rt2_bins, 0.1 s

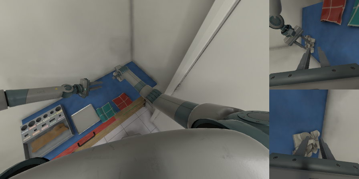R 804 24 849, 61 25 -76, 70 29 65, 43. L 637 175 937, 48 -65 -59, -48 37 -80, 30. Base. Head -12 58. Camera 124 -12 1607, 51 -11 -85, -21 -98 0

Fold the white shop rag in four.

0 129 128 126 128 128 128 170 128 128 128 128 128 128 196 128 128 128 128 128
